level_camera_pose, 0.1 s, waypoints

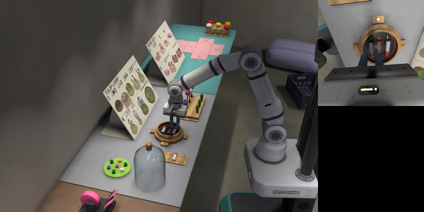R 68 1142 1513, -1 100 -1, -96 -1 29, 19. Camera 1209, -1 56 83, 100 1 0
R517785628499600499404499529019

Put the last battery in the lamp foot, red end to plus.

R517778611499600500404499529024
